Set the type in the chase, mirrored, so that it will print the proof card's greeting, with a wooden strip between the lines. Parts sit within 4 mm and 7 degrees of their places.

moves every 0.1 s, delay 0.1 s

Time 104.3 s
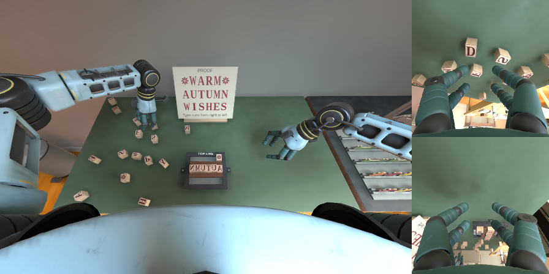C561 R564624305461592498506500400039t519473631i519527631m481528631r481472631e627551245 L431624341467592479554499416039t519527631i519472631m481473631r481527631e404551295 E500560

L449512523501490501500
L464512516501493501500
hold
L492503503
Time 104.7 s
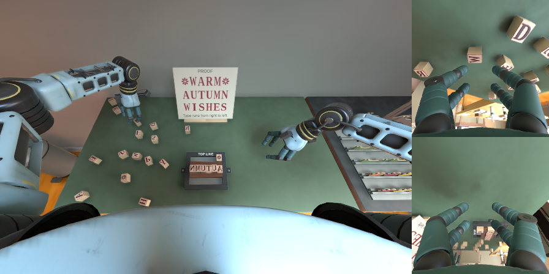C561 R564624305461592498506500400039t519473631i519527631m481528631r481472631e627552245 L413628350470592474564499424039t519527631i519472631m481473631r481527631e404554295 E500560

hold
hold
hold
hold
hold
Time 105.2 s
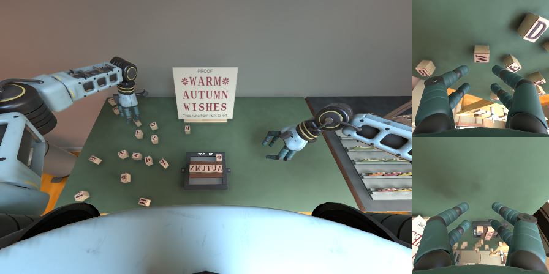C561 R564624305461592498506500400039t519473631i519527631m481528631r481472631e627552245 L410629351470592475565500424039t519527631i519472631m481473631r481527631e404555295 E500560

L501500499
hold
L501500499
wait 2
L501508499
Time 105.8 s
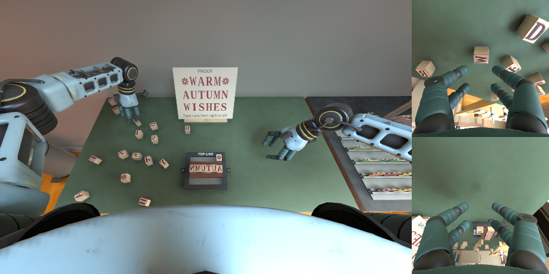C561 R564624305461592498506500400039t519473631i519527631m481528631r481472631e627552245 L411629351470592475565500424039t519527631i519472631m481473631r481527631e405555295 E500560

L502516498
L502519498
L501517498
L500511499
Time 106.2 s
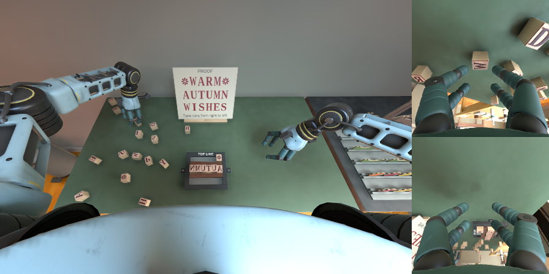C561 R564624305461592498506500400039t519473631i519527631m481528631r481472631e627552245 L411634351470592475565500424039t519527631i519472631m481473631r481527631e406557296 E500560

L500506499t500496500i500505500m500505500r500495500
L500503499
Lt500496500i500505500m500505500r500495500
Lt500496500i500505500m500505500r500495500
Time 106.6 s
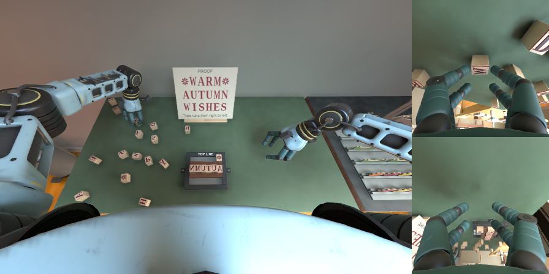C561 R564624305461592498506500400039t519473631i519527631m481528631r481472631e627552245 L411637351470592475565500424032t519524631i519476631m481476631r481524631e407559296 E500560

Lt500496500i500505500m500505500r500495500
Lt500498500i500502500m500501500r500499500
Lt500498499i500506498m500505498r500496498
Lt500496499i500509497m500507498r500494498
L499498499m500507498
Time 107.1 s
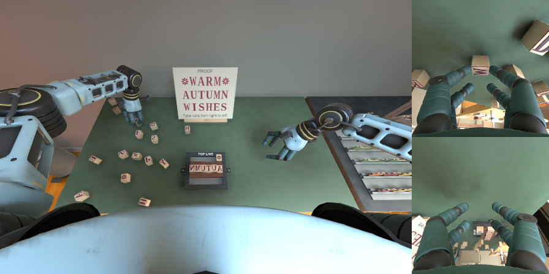C561 R564624305461592498506500400039t519473631i519527631m481528631r481472631e627552245 L411637351470592475565500424027t519522631i519478631m481481631r481520631e407559296 E500560

L499492499t500494499i500509498m500506499r500494499
L499484499
L500474498m500502499
L502467498
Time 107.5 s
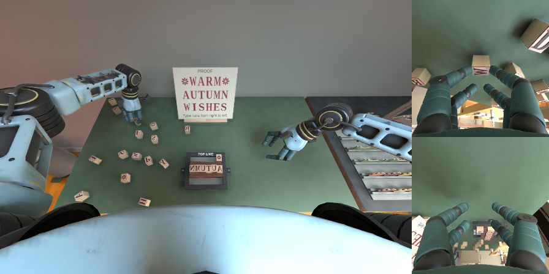C561 R564624305461592498506500400039t519473631i519527631m481528631r481472631e627552245 L411635351470592475565500424025t519521631i519480631m481488629r481513629e406558296 E500560

L513467492500502500500e493481497
L526472485499505500500
L543480477499509500500
L555486471499512500500
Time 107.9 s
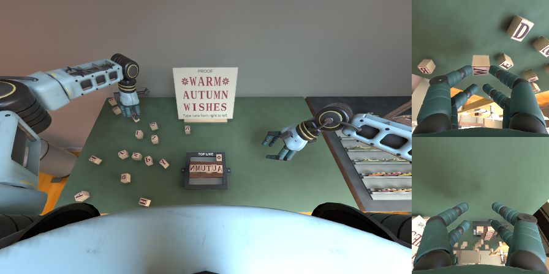C561 R564624305461592498506500400039t519473631i519527631m481528631r481472631e627552245 L415625349469592476563501423025t519521631i519479631m481489628r481512629e403552294 E500560

L564491467500514500500
L568496464500515499500e512497509
L571498463499515499500e519498512
L572500463499515499500e527500516
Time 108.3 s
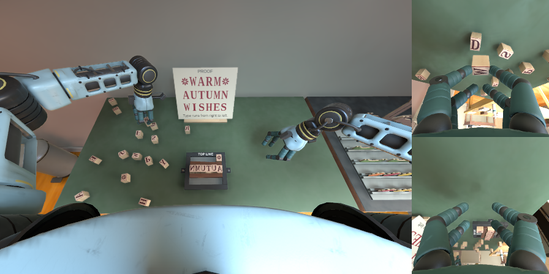C561 R564624305461592498506500400039t519473631i519527631m481528631r481472631e627552245 L435621339466592481550501414025t519521631i519479631m481489628r481512629e404550295 E500560

L572500463499516499500e534502518
L572500462499516499500e538502518
L571500462499515499500
L571501462499515499500
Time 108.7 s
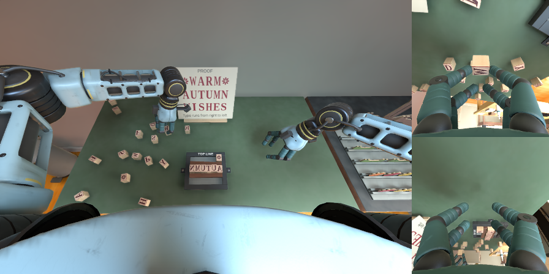C561 R564624305461592498506500400039t519473631i519527631m481528631r481472631e627551245 L459620327463592487534501406025t519521631i519479631m481489628r481512629e413549300 E500560

L572500463500515499500
L571501463500516499500
L568503464500515499500
L563506467500514499500e558508502
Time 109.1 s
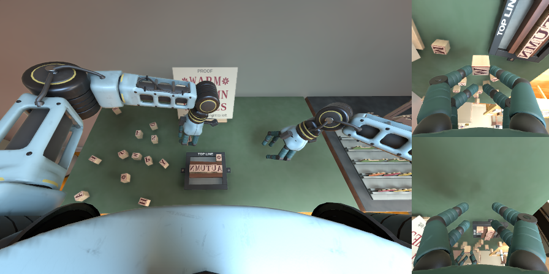C561 R564624305461592498506500400039t519473631i519527631m481528631r481472631e627551245 L483621315461592494516500401025t519521631i519479631m481489628r481512629e431552305 E500560

L552511472500511499500e551507499
Re500500501 L540514478500509499500
L524511486
hold
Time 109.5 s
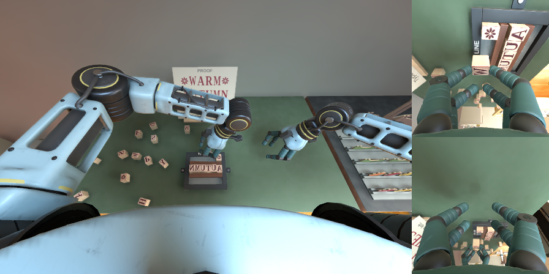C561 R564624305461592498506500400039t519473631i519527631m481528631r481472631e627551245 L501623306460592500502500400025t519521631i519479631m481489628r481512629e449554306 E500560

hold
hold
L500500499
hold
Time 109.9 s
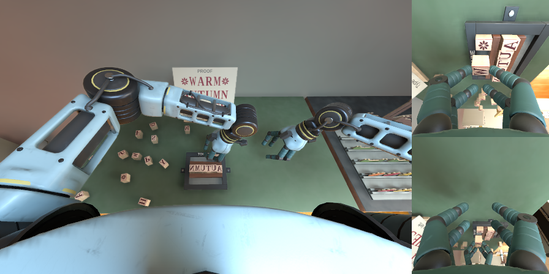C561 R564624305461592498506500400039t519473631i519527631m481528631r481472631e627551246 L505625304461592500500500400025t519521631i519479631m481489628r481512629e452555305 E500560

hold
L500506498500500501500
L500513496
L500516496
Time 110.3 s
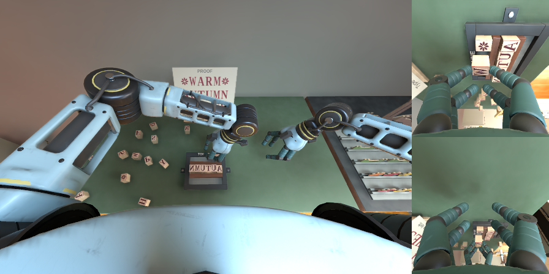C561 R564624305461592498506500400039t519473631i519527631m481528631r481472631e627551246 L505626304461592500500500400025t519521631i519479631m481489628r481512629e452555305 E500560

L500515497
L500510498
L500506497
L499502497
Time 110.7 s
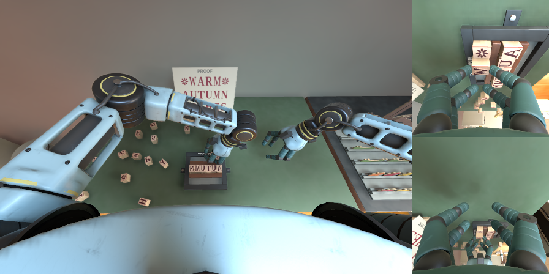C561 R564624305461592498506500400039t519473631i519527631m481528631r481472631e627551246 L505631303460592500500500400025t519521631i519479631m481489628r481512629e454558304 E500560

L499501497
L499504498
L500507498
L500508499
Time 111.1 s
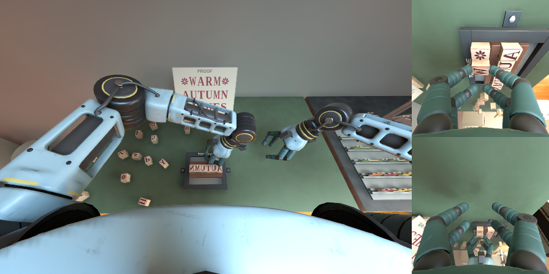C561 R564624305461592498506500400039t519473631i519527631m481528631r481472631e627551246 L505632303460592500500500400025t519521631i519479631m481489628r481512629e454558304 E500560

L501507500
L501505500
L500503500
hold
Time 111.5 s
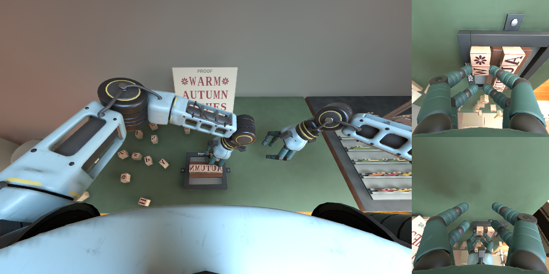C561 R564624305461592498506500400039t519473631i519527631m481528631r481472631e627551246 L506635303460592500500500400025t519521631i519479631m481489628r481512629e455560304 E500560

hold
L500500499
hold
hold
